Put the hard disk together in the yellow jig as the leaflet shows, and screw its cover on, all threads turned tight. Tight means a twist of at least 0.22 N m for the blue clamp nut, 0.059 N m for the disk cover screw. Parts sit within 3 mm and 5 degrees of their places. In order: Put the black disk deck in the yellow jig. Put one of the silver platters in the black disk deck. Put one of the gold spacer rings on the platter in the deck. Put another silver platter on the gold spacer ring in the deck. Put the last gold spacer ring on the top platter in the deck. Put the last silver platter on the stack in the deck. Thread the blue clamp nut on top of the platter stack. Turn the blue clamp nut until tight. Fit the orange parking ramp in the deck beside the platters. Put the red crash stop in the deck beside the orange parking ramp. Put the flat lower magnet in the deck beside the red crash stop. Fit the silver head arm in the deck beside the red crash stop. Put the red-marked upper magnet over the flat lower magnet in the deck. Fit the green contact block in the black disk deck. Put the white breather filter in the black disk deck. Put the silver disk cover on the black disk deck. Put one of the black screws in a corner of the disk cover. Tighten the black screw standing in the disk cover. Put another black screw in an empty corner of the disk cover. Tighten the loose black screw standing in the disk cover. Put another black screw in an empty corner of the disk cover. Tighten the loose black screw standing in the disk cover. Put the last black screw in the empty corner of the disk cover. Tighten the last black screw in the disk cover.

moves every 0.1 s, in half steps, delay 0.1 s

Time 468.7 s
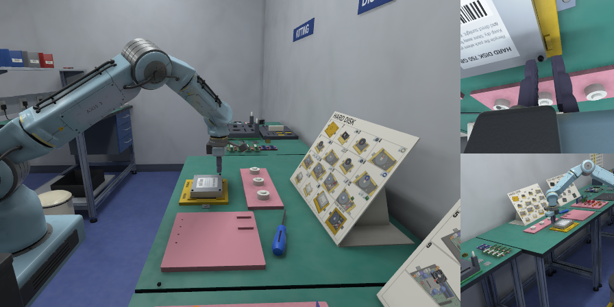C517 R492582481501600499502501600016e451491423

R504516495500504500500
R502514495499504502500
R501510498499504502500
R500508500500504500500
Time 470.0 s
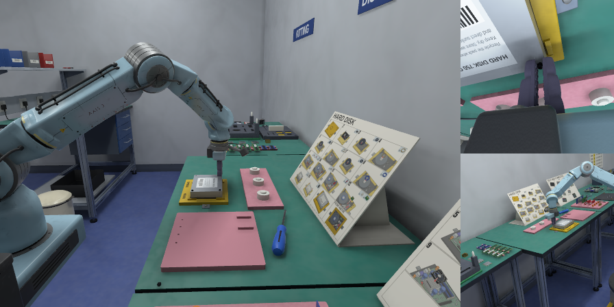C517 R493586481500600499505501600006e452493424

R500498500
R500498500500506500500
R500500500500530500500
R500500500500558500500
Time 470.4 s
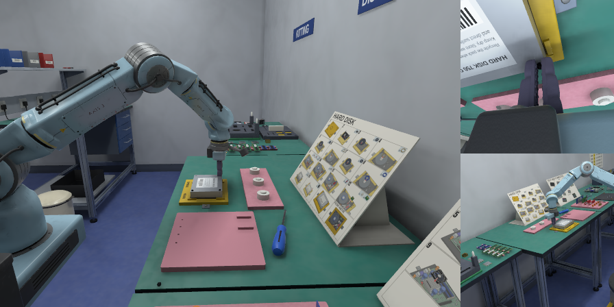C517 R493586481500600499510501599005e452493424

R499500502500582500500
R497500501498600499500
R497502501498608499500
R497502501500612500500
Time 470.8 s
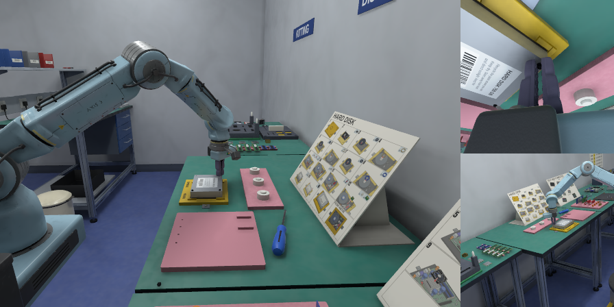C517 R492586481500600499569500573005e449491428

R499502502500610500500
R499502502497614501500
R499502502497616501500
R499502502499618502500e482498525
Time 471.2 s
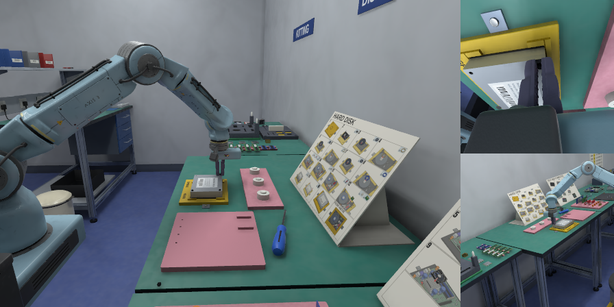C517 R492586482500600499600500497005e444490434

R499502502499616502500
R500502500499614502500
R500502500497614501500
R500502500497616501500
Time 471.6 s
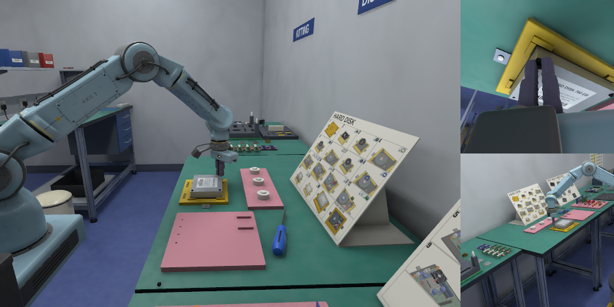C517 R493586482500600500562500422005e439489440

R501502498499618502500
R501504498499616502500
R501504498499616502500
R501504498499618502500
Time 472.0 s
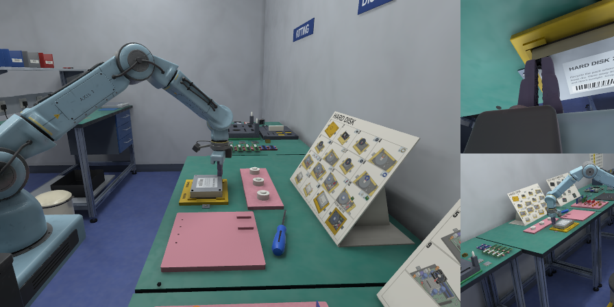C517 R493585482501600500490500400005e434490447

R501504498499616502500
R501504498499616502500
R499504497499616502500
R499504497500616500500e481516529
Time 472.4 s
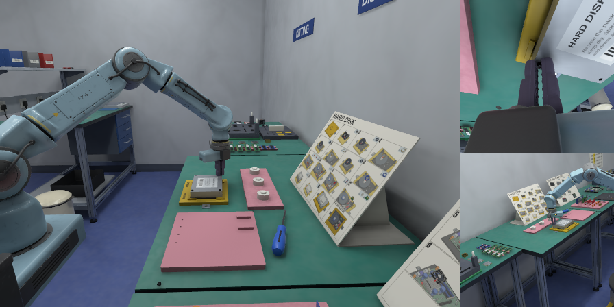C517 R494585482501600499412500453005e429493454

R499504497500616500500
R499504497499616502500
R499504497499616502500
R499504497498614499500
